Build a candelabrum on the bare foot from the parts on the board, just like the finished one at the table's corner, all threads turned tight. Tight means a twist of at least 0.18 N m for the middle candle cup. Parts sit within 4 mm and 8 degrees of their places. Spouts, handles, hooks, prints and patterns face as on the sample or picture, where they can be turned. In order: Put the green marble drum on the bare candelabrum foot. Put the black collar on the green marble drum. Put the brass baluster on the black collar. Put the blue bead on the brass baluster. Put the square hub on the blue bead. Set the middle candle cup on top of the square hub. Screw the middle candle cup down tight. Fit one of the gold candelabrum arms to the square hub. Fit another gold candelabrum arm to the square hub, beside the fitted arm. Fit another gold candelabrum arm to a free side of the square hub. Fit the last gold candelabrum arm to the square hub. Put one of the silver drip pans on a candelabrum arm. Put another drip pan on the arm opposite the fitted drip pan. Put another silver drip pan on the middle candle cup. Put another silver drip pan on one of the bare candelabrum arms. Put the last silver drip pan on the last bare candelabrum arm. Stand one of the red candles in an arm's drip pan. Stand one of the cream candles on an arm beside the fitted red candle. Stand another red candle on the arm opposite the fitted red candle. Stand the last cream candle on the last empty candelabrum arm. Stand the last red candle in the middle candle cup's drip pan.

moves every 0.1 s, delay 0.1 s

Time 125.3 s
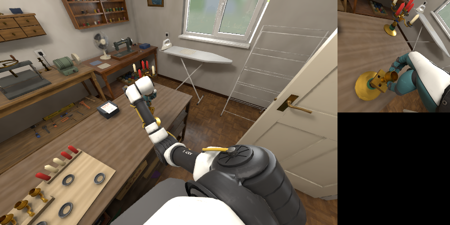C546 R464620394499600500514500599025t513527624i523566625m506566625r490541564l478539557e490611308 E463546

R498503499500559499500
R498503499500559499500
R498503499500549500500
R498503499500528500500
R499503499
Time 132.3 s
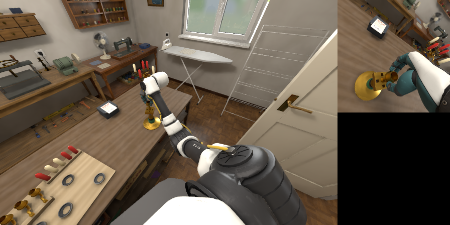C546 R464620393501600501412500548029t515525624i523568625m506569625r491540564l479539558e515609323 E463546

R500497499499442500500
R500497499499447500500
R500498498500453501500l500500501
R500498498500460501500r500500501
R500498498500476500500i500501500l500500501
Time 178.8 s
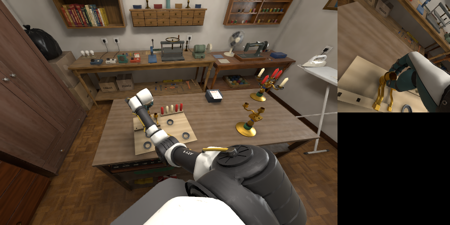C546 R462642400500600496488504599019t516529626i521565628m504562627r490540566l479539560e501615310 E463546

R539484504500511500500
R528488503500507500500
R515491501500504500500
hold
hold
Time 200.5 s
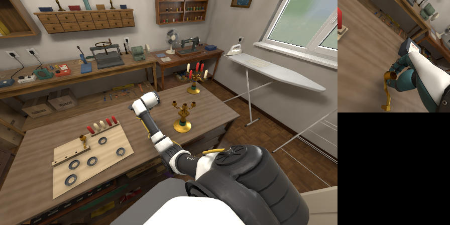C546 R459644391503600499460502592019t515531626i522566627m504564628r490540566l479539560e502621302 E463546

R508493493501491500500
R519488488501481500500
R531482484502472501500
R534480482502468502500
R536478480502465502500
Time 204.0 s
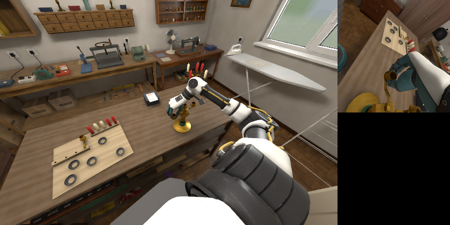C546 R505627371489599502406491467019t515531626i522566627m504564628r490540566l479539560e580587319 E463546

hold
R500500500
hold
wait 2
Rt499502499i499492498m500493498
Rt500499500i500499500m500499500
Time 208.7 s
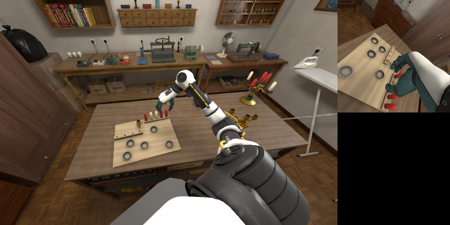C546 R493619375493600500405493469039t515520625i523574625m506574626r490540566l479539560e561600325 E463546

hold
hold
hold
hold
hold
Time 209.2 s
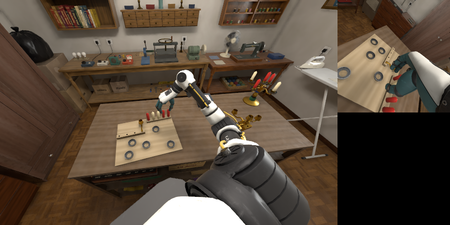C546 R490620376492600500405492469039t515520625i523574625m506574626r490540566l479539560e556601325 E463546

hold
hold
hold
hold
R485507503500501499500
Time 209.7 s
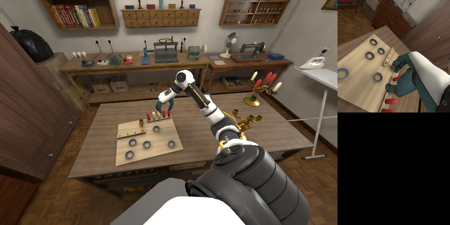C546 R491619376492600500405492469039t515520625i523574625m506574626r490540566l479539560e558601325 E463546

R469517507499501498500
R452526511498501498500
R446530514498502497500
R442533514499502497500
R443533513499502497500
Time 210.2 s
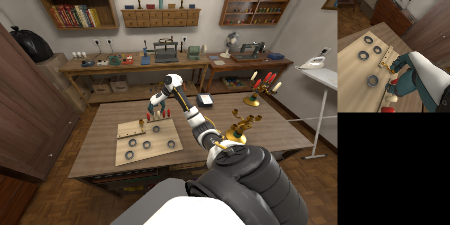C546 R473631381495600497404494472039t515520625i523574625m506574626r490540566l479539560e526609324 E463546

R446531513499502497500
R450529513499502497500
R458524510500501497500
R467518507500501498500
R481509504
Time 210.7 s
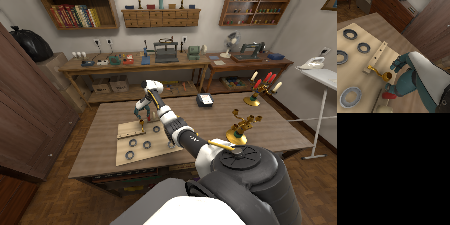C546 R449646387500600493403499474039t515520625i523574625m506574626r490540566l479539560e500598327 E463546

R493502501
hold
hold
R500499499
hold
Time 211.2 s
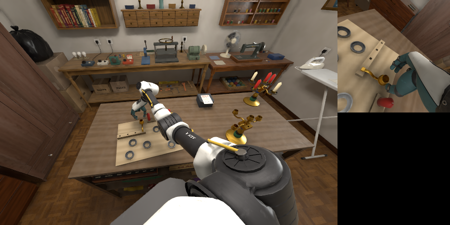C546 R446648388500600494403499475039t515520625i523574625m506574626r490540566l479539560e498596327 E463546

hold
hold
hold
hold
R501497497
hold
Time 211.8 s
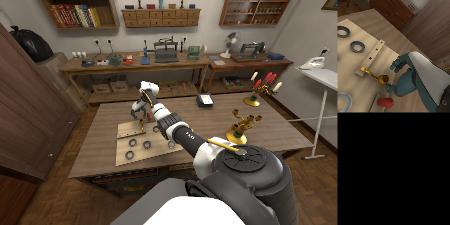C546 R446648388500600494403499475039t515520625i523574625m506574626r490540566l479539560e498597327 E463546

hold
hold
R500511498
R500523497501500500500
R500528496
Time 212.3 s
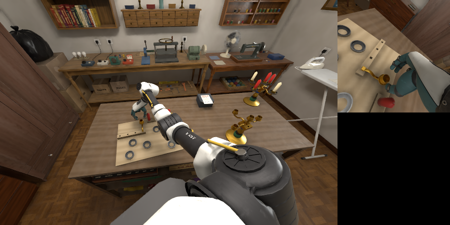C546 R446652388500600494403499475039t515520625i523574625m506574626r490540566l479539560e498597327 E463546

R499522497
R499512497
hold
hold
R501498498
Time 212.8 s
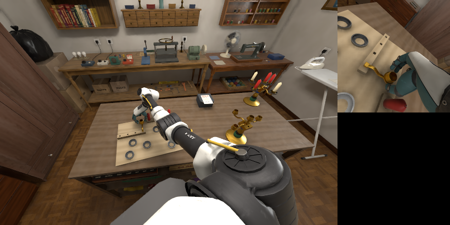C546 R446659387500600495403499475039t515520625i523574625m506574626r490540566l479539560e497596327 E463546

hold
Rt502515500i498492501m498489500
Rm498490501
Ri498492501m499489500
Rt500510499i499489499m500490499
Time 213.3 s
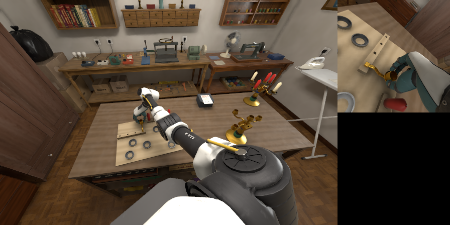C546 R446659387500600495403499475022t516530625i522568627m504565627r490540566l479539560e498596327 E463546

Rt501514498i499489499m500487497
Rt501520495i499487497m500487496
Rt501523493
Rt500523493i499489497m501490496
Rt500524492
Rt500525492
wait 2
R500491499
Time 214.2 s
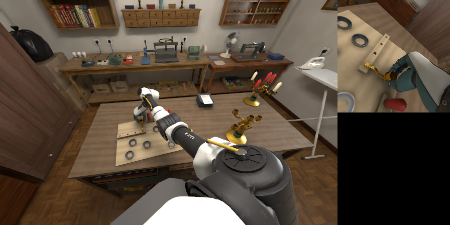C546 R446659387500600495403499475019t515530626i521565627m503562628r490540566l479539560e497596327 E463546

R500484499
R499479500
R499478501
R500485500
hold
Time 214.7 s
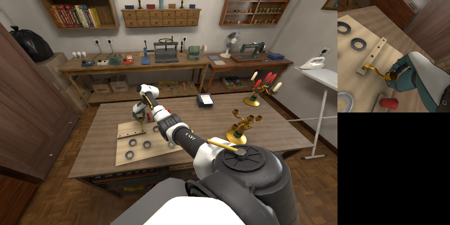C546 R446652388500600495403499475019t516530626i521565627m503562628r490540566l479539560e498597327 E463546

hold
hold
R511491498500506500500
R522485498500512500500
R534480498500517500500
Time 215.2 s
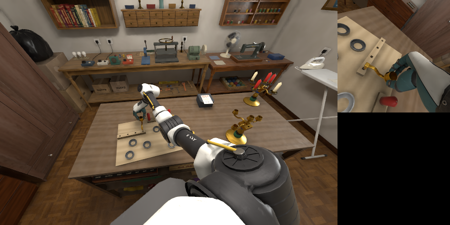C546 R450649388500600495402499482019t516530626i521565627m503562628r490540566l479539560e504603324 E463546

R542477499500522500500
R549475502501526500500
R555475507501530500500
R557476512501532500500
R558478518501534500500
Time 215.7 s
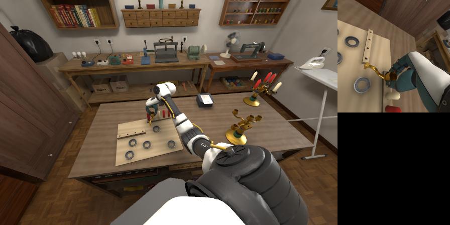C546 R474638391498600497404499528019t516530626i521565627m503562628r490540566l479539560e531614319 E463546

R556479522501534500500
R553480526500533500500
R546481528500530500500
R537483525501525499500
R525488519501518499500
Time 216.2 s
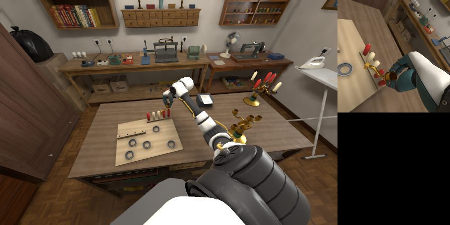C546 R499629404497600499431498573019t516530626i521565627m503562628r490540566l479539560e552608320 E463546

R513493510500510499500
hold
hold
R499498498
hold
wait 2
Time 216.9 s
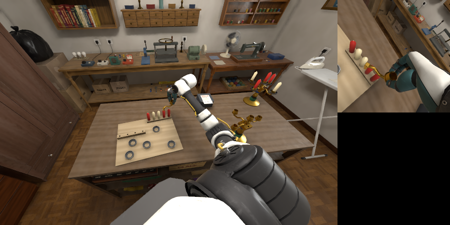C546 R502628407498600499438499578019t516530626i521565627m503562628r490540566l479539560e553607321 E463546

R498498499
hold
hold
hold
B500501499
B501503493
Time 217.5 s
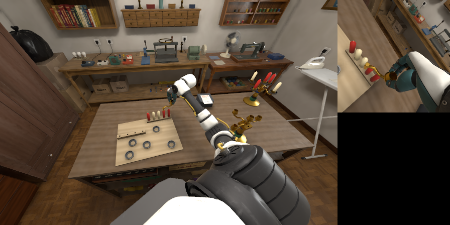C546 R502628407498600499438499578019t516530626i521565627m503562628r490540566l479539560e552607321 E463546

B502508481
B503514468
B504519455
B505523445
B506527435
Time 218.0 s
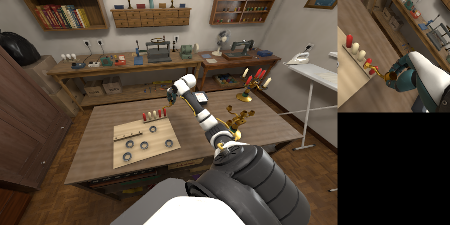C546 R502628406498600499438499578019t516530626i521565627m503562628r490540566l479539560e552608319 E463546

B507531427
B508532423
B508534419
B508534420
B508533420
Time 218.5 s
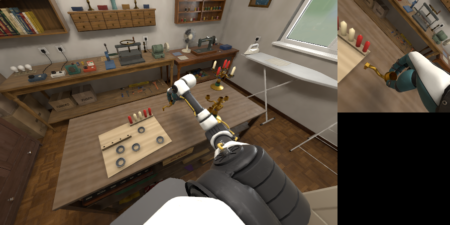C546 R502628407498600499438499578019t516530626i521565627m503562628r490540566l479539560e553607319 E463546

B508531425
B507529431
B506526439
B505521449
B504516461
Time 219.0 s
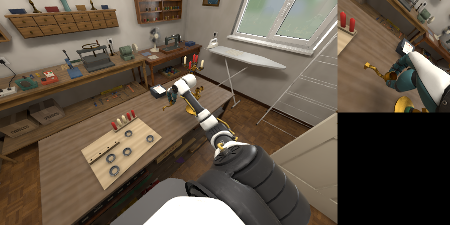C546 R502628407498600500438499578019t516530626i521565627m503562628r490540566l479539560e553607320 E463546

B502511474
B501506486
hold
hold
hold
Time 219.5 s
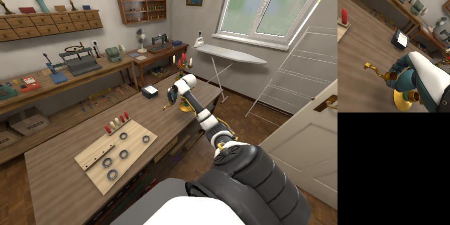C546 R503628407498600499438499578019t516530626i521565627m503562628r490540566l479539560e553607322 E463546

hold
hold
R515490497500508500500
R533482498500517500500
R549474500501525499500
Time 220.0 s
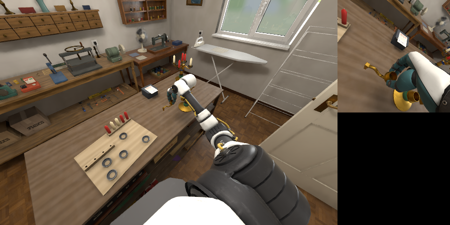C546 R506626406498600499443499582019t516530626i521565627m503562628r490540566l479539560e560605320 E463546

R554470502501529499500
R558469506500532499500
R558471511500533500500
R557478518500534500500
R557487524500535499500
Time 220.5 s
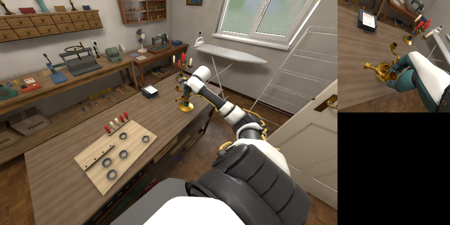C546 R533613410499600501492499600019t516530626i521565627m503562628r490540566l479539560e580585320 E463546

R554502528500534499500
R548514529500531499500
R537522525500525499500
R524521518500517499500
R511514509500509499500
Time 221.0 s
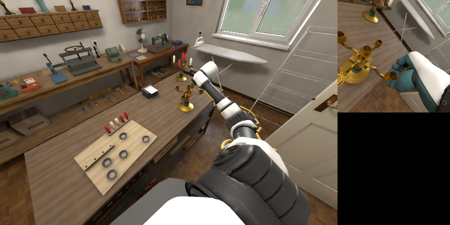C546 R558617423500600501542499591019t516530626i521565627m503562628r490540566l479539560e567593325 E463546

hold
hold
R499498498
hold
R497499501
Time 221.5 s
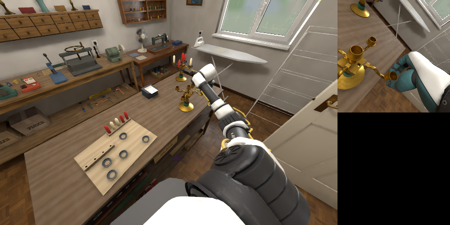C546 R559620425501600501546499589019t516530626i521565627m503562628r490540566l479539560e564594326 E463546

R492501503501500501500
R489502504
R488502503
R492502502
R496502500
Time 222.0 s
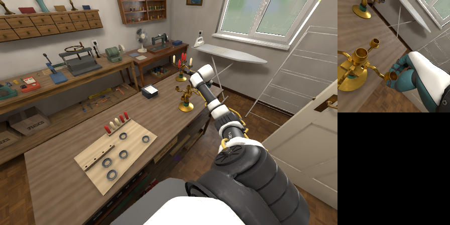C546 R556622427500600502546498589019t516530626i521565627m503562628r490540566l479539560e559596327 E463546

R499501499
R500501498
R500502498
R500502498
R499503498
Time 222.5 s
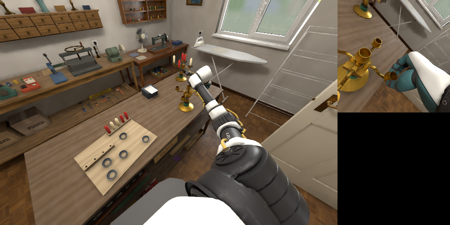C546 R555624428500600502546498589019t516530626i521565627m503562628r490540566l479539560e558597327 E463546

R499504498
R500505498
R500505499
R500504499
R499502499
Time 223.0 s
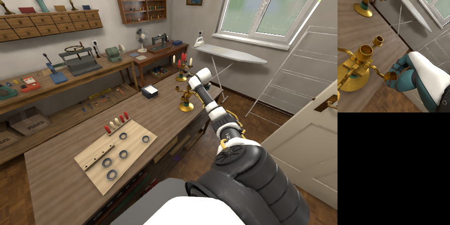C546 R555627428500600502546498589019t516530626i521565627m503562628r490540566l479539560e558598326 E463546

R499501498500500499500
hold
hold
hold
Rt498503499i500494499m501494498
Rt501500500i500499500m500499500
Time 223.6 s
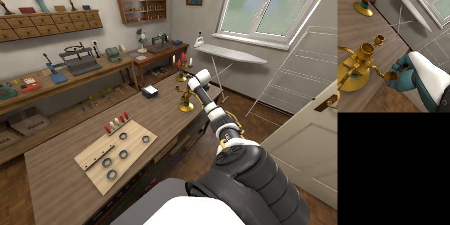C546 R555628428501600502546498589019t516530626i521565627m503563628r490540566l479539560e557599326 E463546

Rt500498500i500502500m500502500
Rt500498500i499505500m499505500
Rt499493499i499509499m500510499
Rt499492498i501508498m501512497
Rt500495498i502504498m503506498
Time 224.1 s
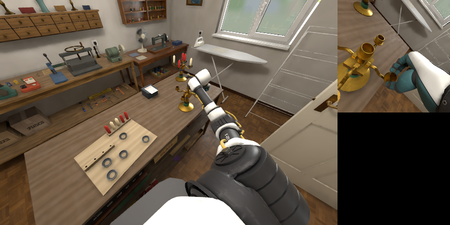C546 R555628428501600502546498589033t515523626i520571627m503570627r490540566l479539560e557599326 E463546

Rt500499499i503500499m503501499
Rt500501500m502498500
Ri501499500m501498500
Rt500501500i500499500
Rt500501500
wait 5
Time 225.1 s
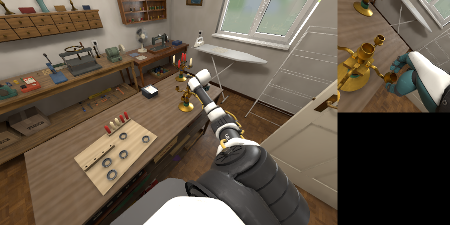C546 R555628428501600502546498589036t515521625i523572625m506572626r490540566l479539560e557599326 E463546

R501498499
hold
hold
hold
R499485498t500494500i500506500m500506500
R497475495500498500500t500487500i500513500m500513500
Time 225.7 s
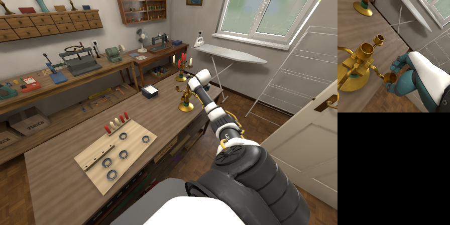C546 R555627428501600501546498589038t515520625i523573626m506573626r490540566l479539560e558598327 E463546

R485474482500491500500
R471485467500483500500
R461494457500477500500
R457501454499474500500
R454506454499473501500
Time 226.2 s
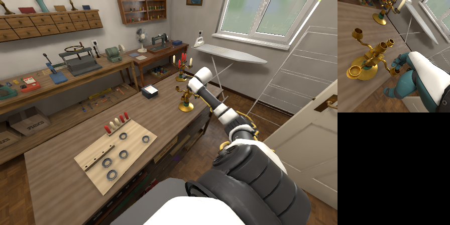C546 R542621413501600502519498598061t515509625i523585625m506585626r490540566l479539560e575594319 E463546

R452509456499473501500
R451512458499473501500
R451514459499473501500
R451516460499473501500
R451517462499474500500
